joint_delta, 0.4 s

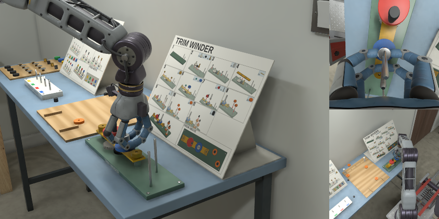R joints 134 40 82 6 66 -60, -96 -453 871, 16 3 -99, 22 -97 0, 18, tips 20 -16 130, 18 18 130, -18 5 129, -18 -5 129. Torso joints 300. Base. Camera -1006 -37 1335, 81 -47 -35, -51 -86 -4

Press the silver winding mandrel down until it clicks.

R501507505502490497485t499516490i500475485m500478484r500521485 B500500500
